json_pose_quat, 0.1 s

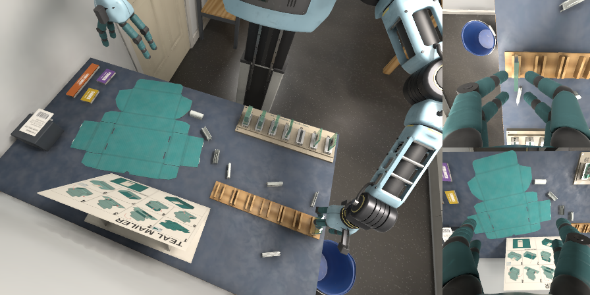R 333 -340 410, 0 0 -100, 0 100 0, 112, tips 19 -66 131, 19 66 131, -19 66 131, -19 -66 131. L 541 377 120, 0 0 -100, 1 -100 0, 23, tips 19 20 131, 19 -19 131, -19 -19 131, -19 20 131. Base. Camera 736 78 830, -41 -14 -90, -35 94 2
{"right": {"position": [0.333, -0.340, 0.410], "rotation": [0.001, 0.000, -1.000, 0.000], "gripper": 0.112, "thumb": [0.019, -0.066, 0.131], "index": [0.019, 0.066, 0.131], "middle": [-0.019, 0.066, 0.131], "ring": [-0.019, -0.066, 0.131]}, "left": {"position": [0.541, 0.377, 0.120], "rotation": [0.001, 1.000, 0.005, -0.001], "gripper": 0.023, "thumb": [0.019, 0.020, 0.131], "index": [0.019, -0.019, 0.131], "middle": [-0.019, -0.019, 0.131], "ring": [-0.019, 0.020, 0.131]}, "base": [0.000, 0.000, 0.000]}

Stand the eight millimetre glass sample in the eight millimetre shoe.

{"left": {"position": [0.541, 0.377, 0.119], "rotation": [0.000, 1.000, 0.004, 0.000], "gripper": 0.024, "index": [0.019, -0.020, 0.131]}}
